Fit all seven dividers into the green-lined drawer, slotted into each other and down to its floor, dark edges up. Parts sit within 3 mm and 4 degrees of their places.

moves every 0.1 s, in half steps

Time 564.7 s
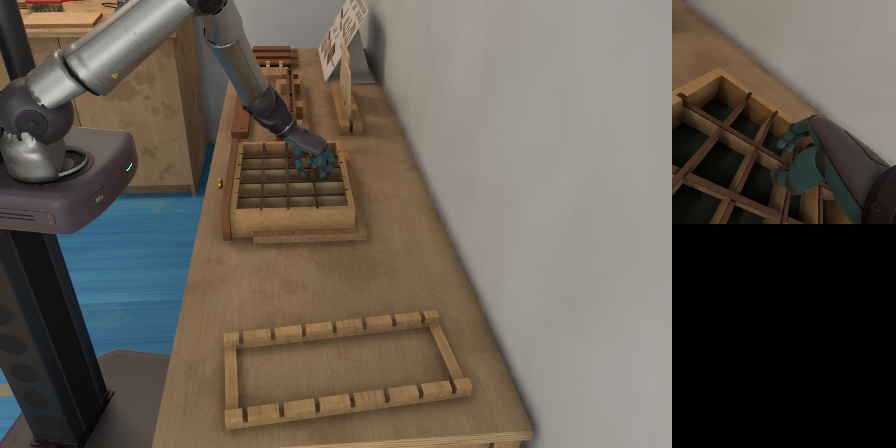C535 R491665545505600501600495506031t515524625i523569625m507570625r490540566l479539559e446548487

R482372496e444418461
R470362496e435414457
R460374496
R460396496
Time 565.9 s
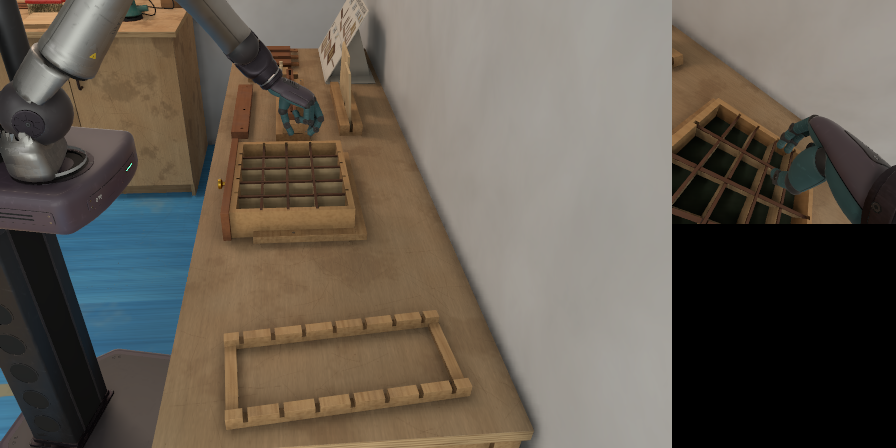C535 R484638544505600501600495506031t515524625i523569625m507570625r490540566l479539560e430528478

hold
hold
hold
hold
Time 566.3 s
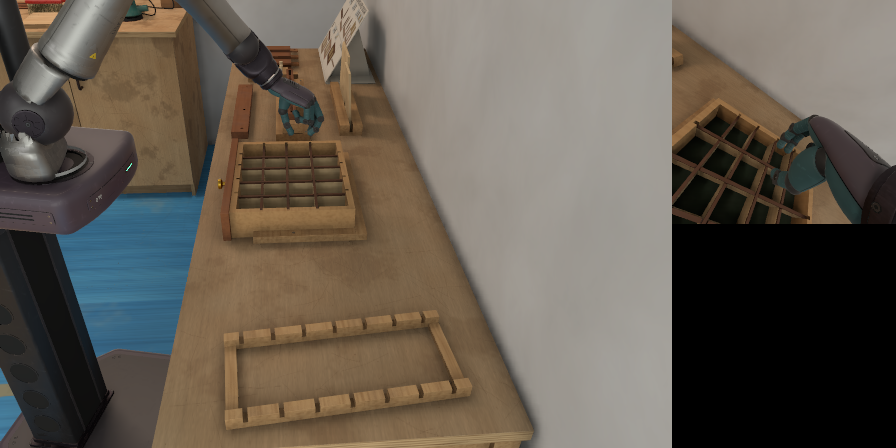C535 R484638544505600501600495506031t515524625i523569625m507570625r490540566l479539560e430528478

done
